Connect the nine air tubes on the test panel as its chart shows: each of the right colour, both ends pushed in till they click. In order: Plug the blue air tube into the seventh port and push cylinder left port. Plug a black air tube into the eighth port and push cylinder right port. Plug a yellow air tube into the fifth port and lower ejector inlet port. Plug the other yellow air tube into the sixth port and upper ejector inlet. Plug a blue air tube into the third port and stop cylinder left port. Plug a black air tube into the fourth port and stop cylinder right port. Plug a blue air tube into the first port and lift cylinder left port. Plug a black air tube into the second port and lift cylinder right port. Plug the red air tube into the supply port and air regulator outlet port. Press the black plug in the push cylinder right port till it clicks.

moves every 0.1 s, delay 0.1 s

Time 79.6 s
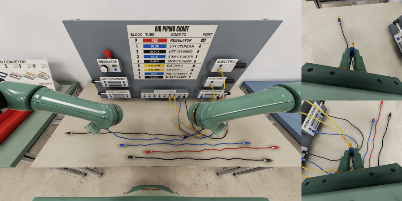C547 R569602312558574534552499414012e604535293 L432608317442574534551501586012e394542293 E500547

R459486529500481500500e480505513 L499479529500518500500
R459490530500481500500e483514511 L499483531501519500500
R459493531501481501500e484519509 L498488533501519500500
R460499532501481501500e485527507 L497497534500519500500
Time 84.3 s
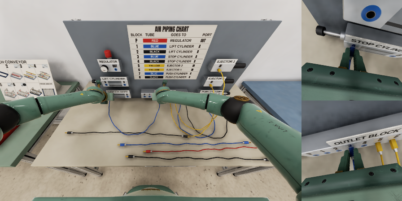C547 R515630376500575566600499501012e572566301 L429629378500575566600501499012e390559288 E500547

R500500502 L500499502
R500500500 L500499500
R500499499 L501499499
L501499499
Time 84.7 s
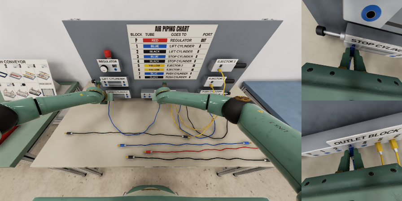C547 R515630375499574567600500501012e573566300 L429629377500575566600500499012e389559286 E500547

R500499499
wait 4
R500499498
R500498497
hold
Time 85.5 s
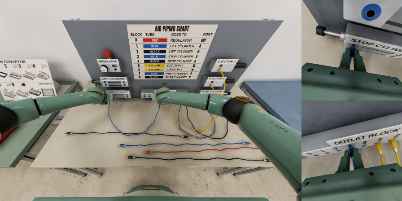C547 R516630375500574567600500501012e573566300 L429629376500574567600501499012e389559286 E500547

hold
R499498497500500500513 L500499498500500500513
hold
hold
hold
